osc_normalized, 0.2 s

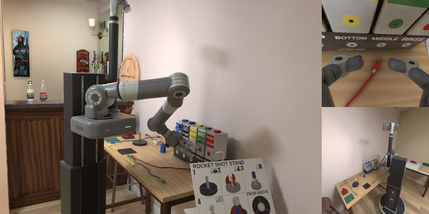R 212 541 119, 42 63 -65, 90 -40 19, 38, tips 0 -31 159, 30 122 160, 0 30 160, -30 124 157. Base. Camera 1119 -687 622, -68 72 -15, 72 69 5

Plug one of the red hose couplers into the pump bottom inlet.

[0.066, -0.095, 0.011, -0.186, 0.220, -0.251, 0.46, 0.000, 0.000, 0.000, 0.000, 0.009, -0.009, 0.000, 0.000, 0.000, 0.000, 0.000, 0.000, 0.000, 0.000, 0.000]
